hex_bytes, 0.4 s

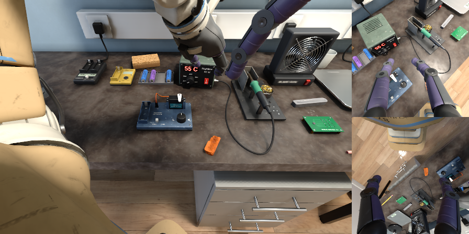R 115 88 107, 0 100 0, -70 0 71, 126, tips 0 -74 146, 0 74 147. L 81 188 333, 42 77 49, 76 0 -66, 41, tips 0 11 153, 0 -47 156. Camera 1099, 0 72 69, 100 0 0

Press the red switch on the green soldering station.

8008008008008008000008008008008008008008008008008008008000008009AD77B80079B7D5
